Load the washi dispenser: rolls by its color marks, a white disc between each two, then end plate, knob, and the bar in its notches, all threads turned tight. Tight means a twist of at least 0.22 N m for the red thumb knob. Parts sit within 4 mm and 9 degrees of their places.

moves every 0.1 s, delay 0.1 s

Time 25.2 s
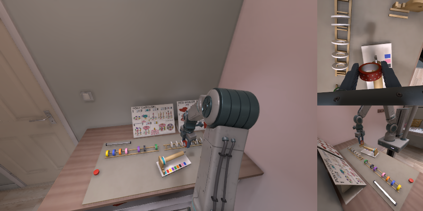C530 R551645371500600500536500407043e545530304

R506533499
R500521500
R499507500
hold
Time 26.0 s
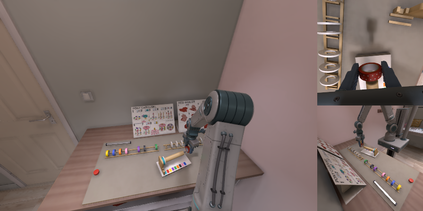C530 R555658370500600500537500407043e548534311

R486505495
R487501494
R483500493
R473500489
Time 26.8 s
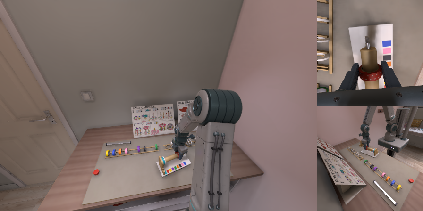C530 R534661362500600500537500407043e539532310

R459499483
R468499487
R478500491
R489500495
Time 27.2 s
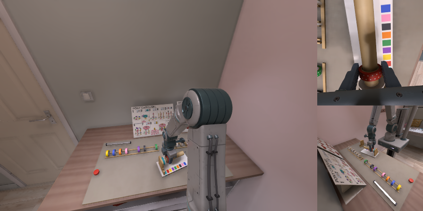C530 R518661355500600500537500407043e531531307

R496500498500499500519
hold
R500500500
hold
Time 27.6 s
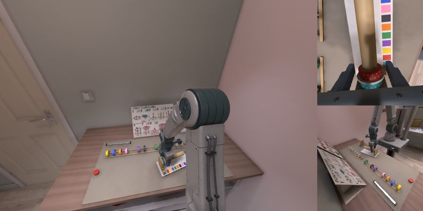C530 R515661353500600500538500408062e530530306

hold
hold
R500484500
R501469503500501500504
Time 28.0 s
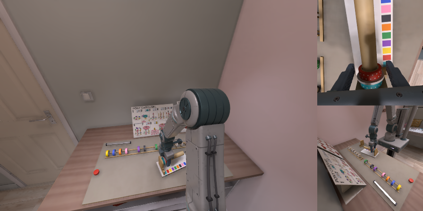C530 R515661353500600500538500407062e530530306

R506466513500503500500
R510475525500504500500
R514493536500506500500
R517508540499507500500
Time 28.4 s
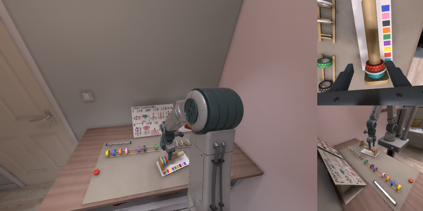C530 R517649359500600500535500406066e532528300

R518516543499507500500
R518517543500507500500
R517517542501508500500
R517517542501508500500
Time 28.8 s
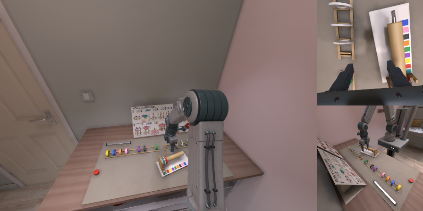C530 R524654376500600499525499403066e534535314

R515515537501506500500
R512512530501505500500
R507506517
hold
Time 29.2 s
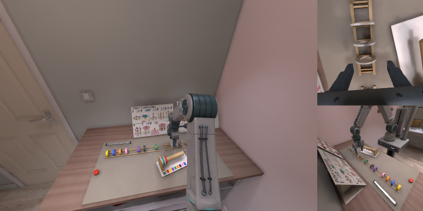C530 R531660392500600500515500401066e537543326

hold
hold
hold
hold
R496512499
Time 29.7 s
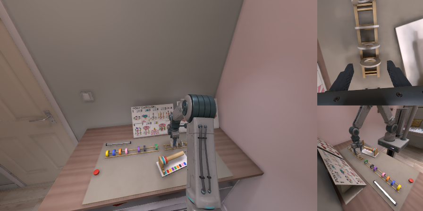C530 R532661393500600500515500401066e537544327

R492524499
R493528500
R497523500
R500515500
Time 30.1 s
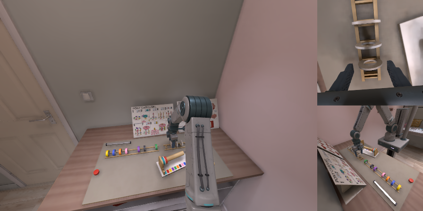C530 R529669393500600500515500401066e536548331

hold
R500501500
R500500500500500500482
hold
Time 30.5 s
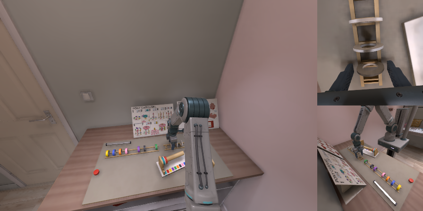C530 R529673393500600500515500401066e536550334

hold
hold
R500500500500500500496
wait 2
R500482500
R501464500
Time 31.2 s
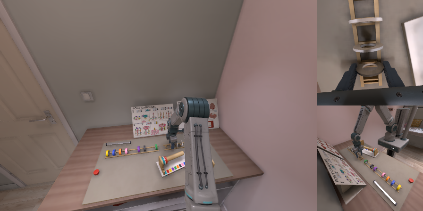C530 R529673393500600500515500401051e536550334

R502452498
R504450495
R510451490500498500500
R517455483499496500500
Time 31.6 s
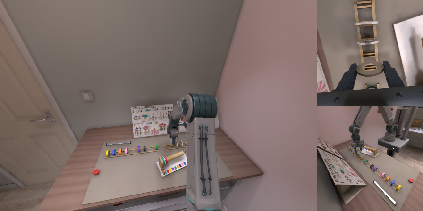C530 R530655392500600500515500401051e537541324

R525463476499493500500
R530472471499490500500
R534482467500488500500
R535493466500488500500
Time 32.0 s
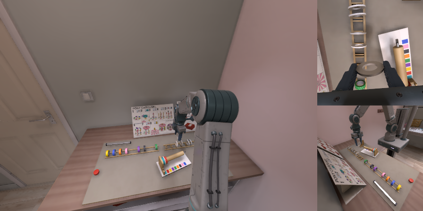C530 R540639383500600500524500403051e540532309

R529510471500491500500
R522525478499495500500
R513536488
R506540495500499499500e504510522
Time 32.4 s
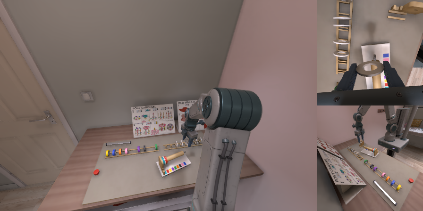C530 R552642371499600500537500407051e544529302

R501540499e502512524
R499534499e503512522
R500520500e503508513
R501507500e501502505
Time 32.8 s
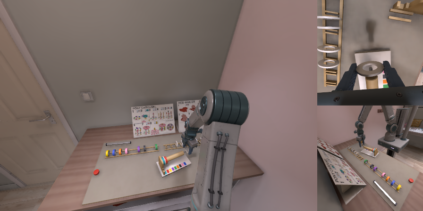C530 R553658369500600500538500407051e546534311

hold
hold
R492501497
R484503494
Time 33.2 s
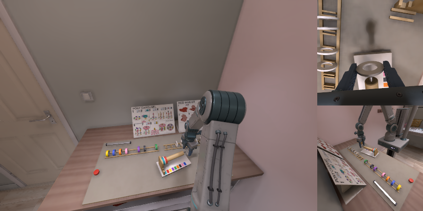C530 R553660369500600500538500407051e546535312

R483503493
R487501494
R487500494
R484500494
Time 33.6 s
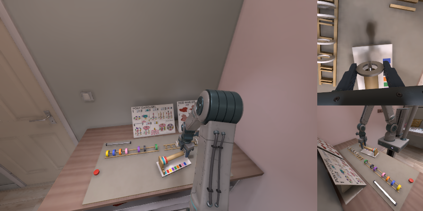C530 R547661367501600500538500407051e543534312

R475500490
R467499486
R462499484
R461500484
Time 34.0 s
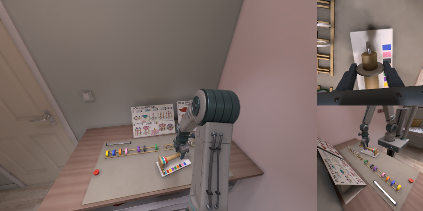C530 R537661363501600500538500407051e539532309

R462500484
R464500484
R472500488500500501500
R481500492
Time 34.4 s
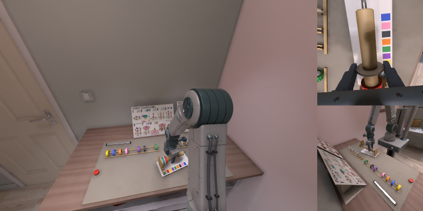C530 R521661356501600500538500407051e532531307

R491500496
R497500499500500500513
hold
R500500500
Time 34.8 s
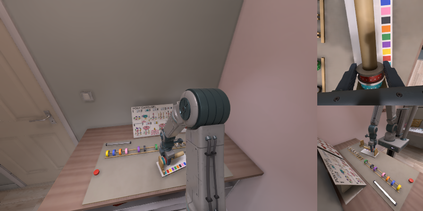C530 R516661354500600500538500407057e530530306

hold
hold
hold
R498483501
R493466502500500500496
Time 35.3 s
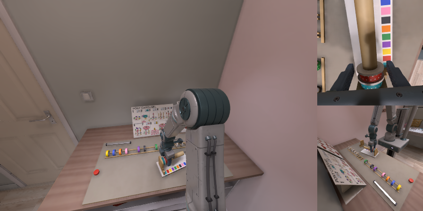C530 R516660354500600500538500407064e530530306

R479464504500501500500
R464474507500502500500
R454489510499503500500
R450501510500504500500
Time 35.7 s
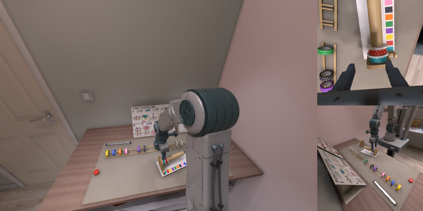C530 R505647356500600500536500407060e528527298

R449508510500504500500
R449510511500503500500
R449510511500503500500
R449509510500503501500
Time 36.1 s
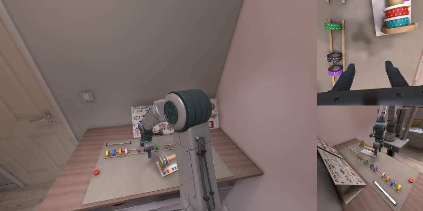C530 R483650361501600500531500405060e520531306

R449509510500503501500
R449509510500504500500
R449509511501504500500
R449509511501503501500
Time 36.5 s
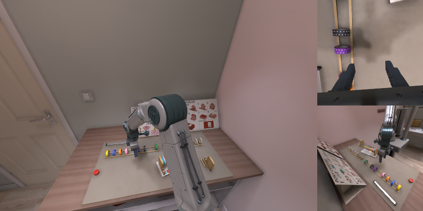C530 R462654366501600499526499403060e508539315

R450509510500503501500
R450509510500503500500
R449509510500503500500e465527509
R449509510501503501500e465530508
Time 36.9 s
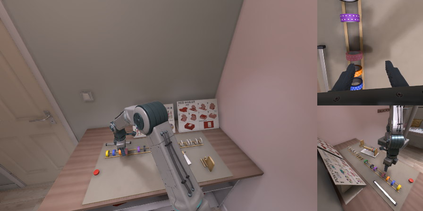C530 R440658370501600500521499402060e495549321

R449510511501504501500
R451509511500504500500
R456508509500503500500
R464507507
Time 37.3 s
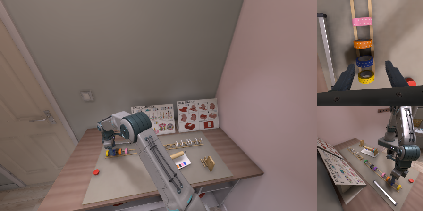C530 R419661375501600499516499401060e481563325

R479504504501501501500
R493501502
hold
hold
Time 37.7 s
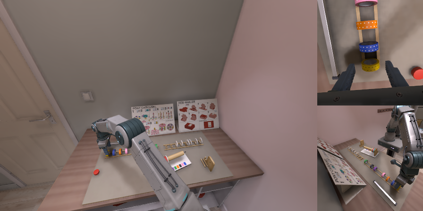C530 R411663377500600500515500401060e475571326

hold
hold
R496511500
R493522499
R494527499
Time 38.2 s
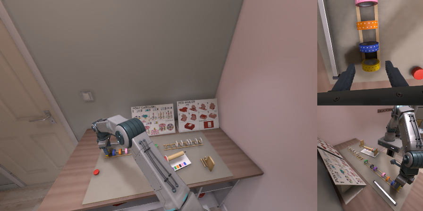C530 R411664377500600500515500401060e474572327

R498522499
R500513500
R500505500
R500501500
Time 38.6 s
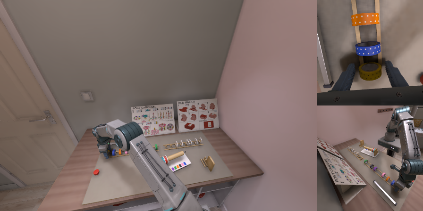C530 R409674376500600500515500401060e472577328

R500500500500500500482
R500500500
hold
R500500500500500500497
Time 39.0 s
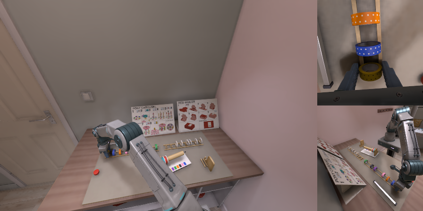C530 R409674376500600500515500401043e472577328

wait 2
R501481500
R503462500
R516454500
R532462499500499500500
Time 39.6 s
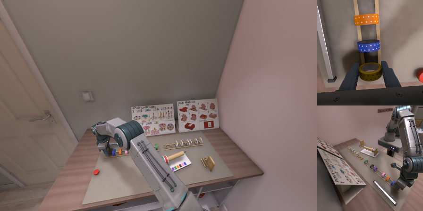C530 R410666376500600500515500401043e473573326

R547474499500498500500
R554485498500497500500
R557491498499497500500
R557493499499497499500
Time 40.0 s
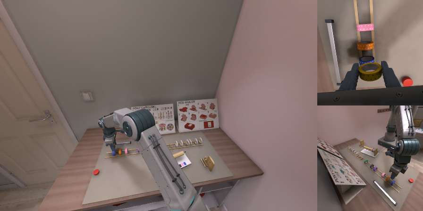C530 R427655376499600501517501402043e486557324

R558492499500497499500
R558492498500497500500
R557492498
R557492499499498499500
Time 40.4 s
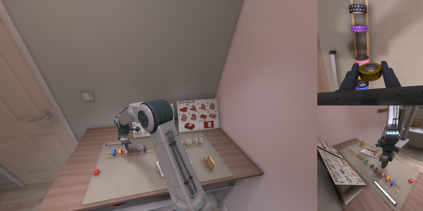C530 R452651375500600501522501402043e502545320

R557492498500497499500
R557492498500497500500
R557492498500497500500
R557492499
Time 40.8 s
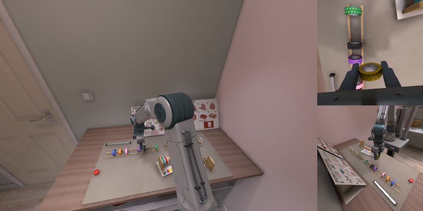C530 R476648374500600501525501403043e515537315

R557492499499498499500
R558492498499497499500
R558493498500497500500
R557493498500497500500
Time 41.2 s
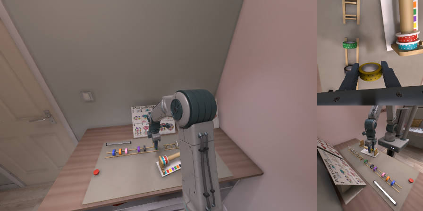C530 R500645373500600500529500404043e526532309

R557492499500497500500
R557492499
R557492498500498499500
R557493498500497499500
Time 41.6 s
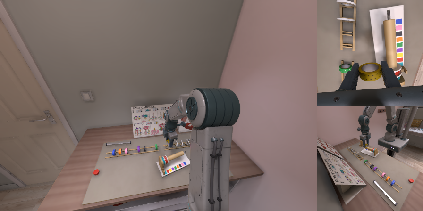C530 R524642372499600500533500405043e535529303

R557496498500497500500
R555501499500497500500
R543515499e511505510
R528531499
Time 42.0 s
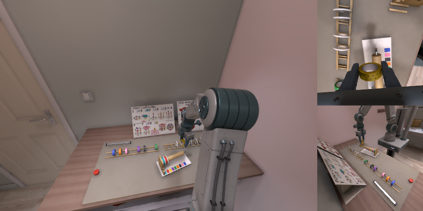C530 R548640371500600500537501407043e542529301

R512539500
R505537500
R500523500
hold
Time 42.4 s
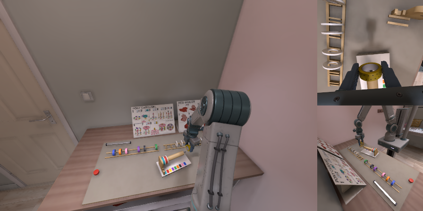C530 R556654370500600500537500407043e545533310

R499500499500499500500
hold
hold
R493508497
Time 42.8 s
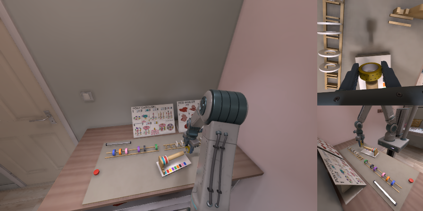C530 R556657370500600500538500407043e546534311

R487514495
R486513494
R488506495
R488501495
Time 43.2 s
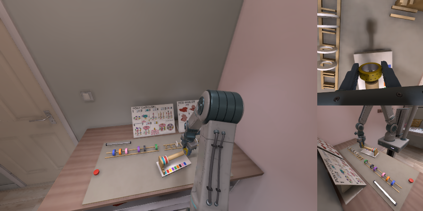C530 R552661368500600500538500407043e545535313

R486500494
R478500491
R469500487
R463500484
